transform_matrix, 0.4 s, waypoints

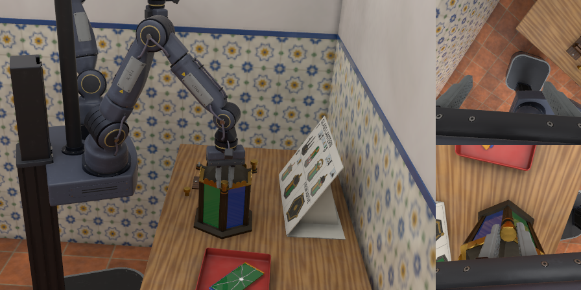R 387 -393 203, 1 0 -100, -99 15 -1, 25. L 341 349 472, 0 0 -100, 22 -98 0, 110. Camera -126 -1804 1040, 30 86 -43, 95 -31 4
right matrix: -0.153 -0.988 0.006 0.387 -0.988 0.153 0.002 -0.393 -0.003 -0.006 -1.000 0.203; gripper: 0.025
left matrix: 0.976 0.216 -0.003 0.341 0.216 -0.976 -0.001 0.349 -0.003 0.000 -1.000 0.472; gripper: 0.110

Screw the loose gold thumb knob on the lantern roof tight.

right matrix: -0.895 -0.446 -0.001 0.387 -0.446 0.895 -0.005 -0.393 0.003 -0.004 -1.000 0.204; gripper: 0.035
left matrix: 0.976 0.216 -0.003 0.342 0.216 -0.976 -0.002 0.349 -0.003 0.001 -1.000 0.472
